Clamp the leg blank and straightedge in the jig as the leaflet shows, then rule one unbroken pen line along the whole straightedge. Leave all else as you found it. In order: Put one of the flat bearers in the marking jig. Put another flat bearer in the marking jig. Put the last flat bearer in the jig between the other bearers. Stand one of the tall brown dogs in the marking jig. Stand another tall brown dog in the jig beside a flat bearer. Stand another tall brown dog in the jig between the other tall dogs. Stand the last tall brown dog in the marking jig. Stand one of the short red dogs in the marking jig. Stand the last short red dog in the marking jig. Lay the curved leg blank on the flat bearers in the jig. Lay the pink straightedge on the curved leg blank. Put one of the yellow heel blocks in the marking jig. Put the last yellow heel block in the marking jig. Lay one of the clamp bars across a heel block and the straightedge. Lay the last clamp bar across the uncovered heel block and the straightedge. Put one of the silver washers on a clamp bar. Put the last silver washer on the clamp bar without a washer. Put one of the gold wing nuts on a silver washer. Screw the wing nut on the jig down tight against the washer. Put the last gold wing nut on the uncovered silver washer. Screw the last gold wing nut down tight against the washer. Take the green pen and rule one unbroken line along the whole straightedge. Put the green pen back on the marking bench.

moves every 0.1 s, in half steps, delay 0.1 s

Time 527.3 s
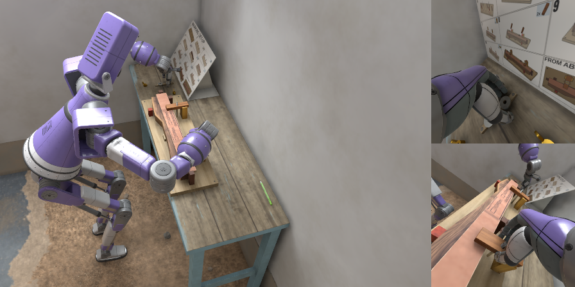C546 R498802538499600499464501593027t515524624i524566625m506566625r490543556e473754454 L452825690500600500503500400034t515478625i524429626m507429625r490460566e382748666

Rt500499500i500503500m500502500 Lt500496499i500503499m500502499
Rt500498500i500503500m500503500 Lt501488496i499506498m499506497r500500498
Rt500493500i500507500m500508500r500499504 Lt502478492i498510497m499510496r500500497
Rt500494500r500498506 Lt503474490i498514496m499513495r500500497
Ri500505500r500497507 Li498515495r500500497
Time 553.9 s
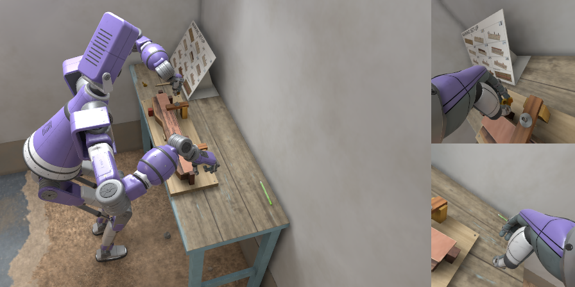C546 R510781487500600500594499533044t515517624i524576625m506576625r490540566e436747424 L470789619500600500479500402009t515468624i524443625m506444625r490457555e420735651

L506512468500482500500e537484468
L503512482500490500500e521490480
Lt501491497i499504498m500505498e507498493
hold
hold
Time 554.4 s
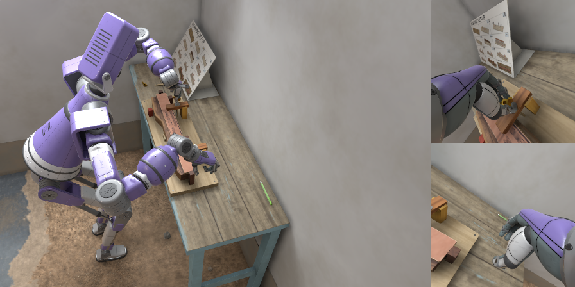C546 R510781487500600500594499533044t515517624i524576625m506576625r490540566e436747424 L471791613500600500491500400009t515468624i524443625m506444626r490457555e425733646

Lt501491498
L500502500
L500506500e501492497
L500508500e501492497
L500508500e499488498
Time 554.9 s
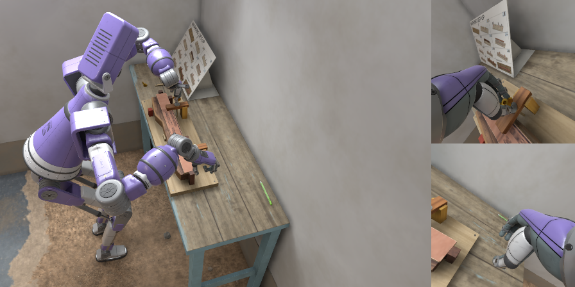C546 R510781487501600500594499533044t515517624i524576625m506576625r490540566e436747424 L471792613500600500491500400010t515468624i524443625m506444626r490457555e425732646

L498510501e499490498
L500506500e500484496
L500506500e500484496
L500504500e501488494
L500506500e501488494
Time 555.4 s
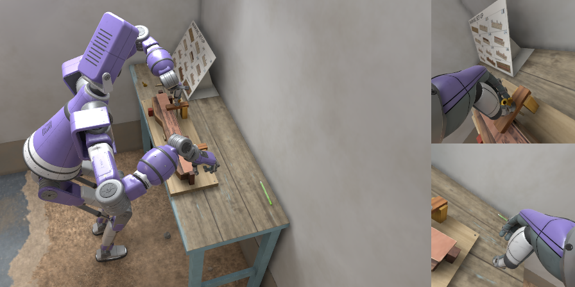C546 R510781487500600500594499533044t515517624i524576625m506576625r490540566e436747424 L471794613500600500491500400010t515468624i524443625m506444626r490457555e425729645

L500508500e503492493
L500510500e501488494
L500510500e501488494
L500510500e501492497
L500510500
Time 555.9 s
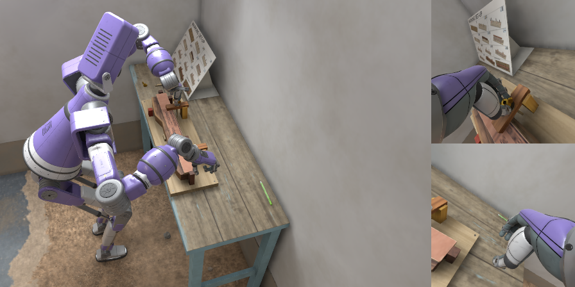C546 R510781487501600500594499533044t515517624i524576625m506576625r490540566e436747424 L471796613500600500491500400009t515468624i524443625m506444625r490457555e425726644

L500510500t502489497i499505499
L500500500t502487496i498506499m500505498
Lt502486496
Lm500506498
Li499506497
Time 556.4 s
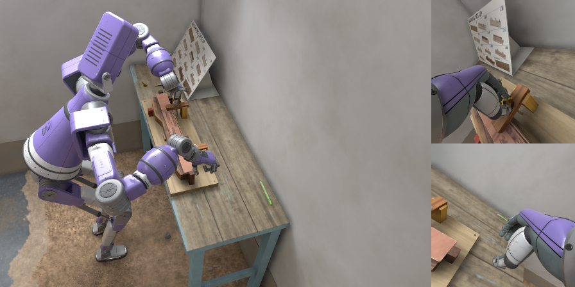C546 R510781487500600500594499533044t515517624i524576625m506576625r490540566e436747424 L471796613500600500491500400009t516468624i524443625m507444626r490457555e425726643

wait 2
L503502501500518500500
L503502501500538500500
L500500500499548498500
L500500500499550498500
L502502499500550500500t500489497i499506499m499505498e465496524
